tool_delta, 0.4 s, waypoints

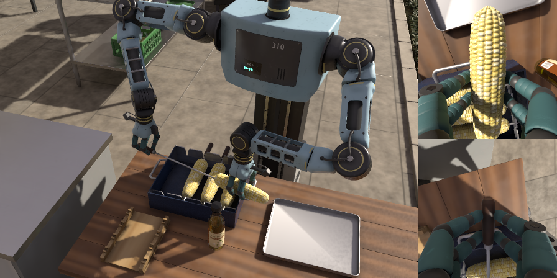R -236 943 1094, -6 100 4, 51 0 86, 11, tips 19 -12 129, 19 16 130, -19 15 131, -19 -13 131. L 100 949 894, 0 100 0, -52 0 -86, 38, tips 19 28 130, 19 -27 131, -19 -27 130, -19 28 131. Base. Camera 1068, 0 64 77, 100 1 0

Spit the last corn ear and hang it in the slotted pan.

R443500495500500500489t500524487i500460472m500459470r500540470 L438500500500499500485t500492498i500513497m500513497r500486497 B500500500
